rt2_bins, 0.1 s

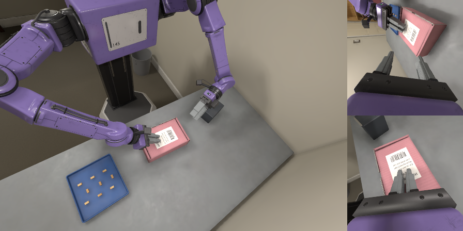R 543 -113 83, 31 70 -64, 91 -40 1, 11. L 570 76 166, 17 -85 -49, 8 51 -86, 60. Base. Camera 720 -294 777, -29 41 -87, 60 78 16

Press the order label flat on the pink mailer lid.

0 125 128 144 128 128 128 158 128 128 128 128 128 128 91 128 128 128
